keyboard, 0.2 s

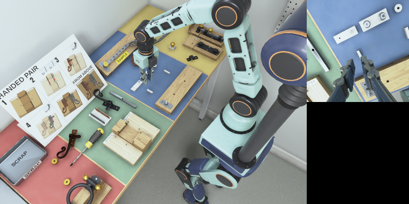R -33 943 759, 1 100 -1, 72 0 69, 17. Base. Camera 1045, 0 83 55, 100 1 0

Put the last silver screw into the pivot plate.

> a29 f5 w29 q8
